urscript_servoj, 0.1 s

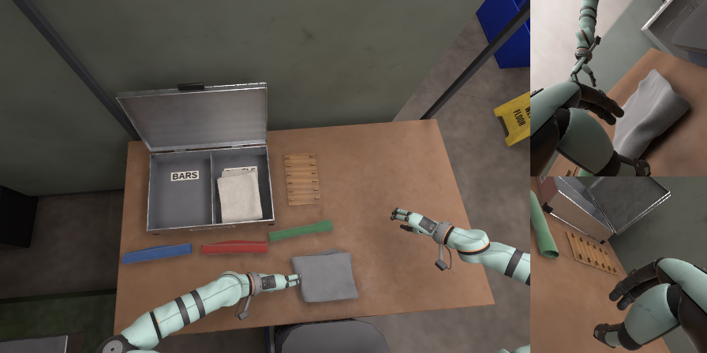R joints 104 96 -120 126 21 -2 70, 456 -240 962, 24 24 -94, 67 66 34, 28, tips 13 19 104, 18 60 105, 3 59 105. L joints 47 84 -68 136 136 -19 -67, 308 118 911, 5 -45 -89, -10 88 -46, 55, tips 12 -6 104, 17 -73 105, 3 -73 105. Torso joints 236. Base. Camera 295 191 1891, 34 -3 -94, -8 -100 0
servoj([1.8077, 1.6775, -2.0883, 2.2077, 0.3666, -0.0338, 1.2173]) # right
rq_move(165) # right
set_thumb([0.013, 0.019, 0.104]) # right
set_index([0.018, 0.060, 0.105]) # right
set_middle([0.003, 0.059, 0.105]) # right
servoj([0.8237, 1.4710, -1.1893, 2.3780, 2.3779, -0.3235, -1.1758]) # left
rq_move(82) # left
set_thumb([0.012, -0.006, 0.104]) # left
set_index([0.017, -0.073, 0.105]) # left
set_middle([0.003, -0.073, 0.105]) # left
set_torso([0.236])
set_base([0.000, 0.000, 0.0000])

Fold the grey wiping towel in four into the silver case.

rq_move(166) # right
set_thumb([0.012, 0.018, 0.104]) # right
servoj([0.6326, 1.3636, -1.0532, 2.3138, 2.4654, -0.3471, -1.3503]) # left
set_base([0.000, 0.000, 0.0001])
